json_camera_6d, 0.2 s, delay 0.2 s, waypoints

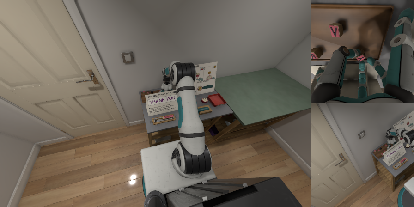R 112 -87 1047, 4 69 73, 73 47 -49, 26, tips 0 -21 147, 109 -35 133, 13 17 146, -12 17 146, -113 -37 129. Base. Camera 818, 0 -60 -80
{"arm": {"position": [0.112, -0.087, 1.047], "rotation": [0.681, -0.552, 0.481, 0.731, 0.474, -0.491], "gripper": 0.026, "thumb": [0.000, -0.021, 0.147], "index": [0.109, -0.035, 0.133], "middle": [0.013, 0.017, 0.146], "ring": [-0.012, 0.017, 0.146], "little": [-0.113, -0.037, 0.129]}, "base": [0.000, 0.000, 0.000]}

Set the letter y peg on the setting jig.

{"arm": {"position": [0.111, -0.082, 1.052], "rotation": [0.681, -0.553, 0.480, 0.731, 0.474, -0.490], "gripper": 0.016, "thumb": [0.000, -0.015, 0.146], "index": [0.113, -0.036, 0.129], "middle": [0.009, 0.013, 0.146], "ring": [-0.010, 0.013, 0.146], "little": [-0.113, -0.037, 0.129]}, "base": [0.000, 0.000, 0.000]}
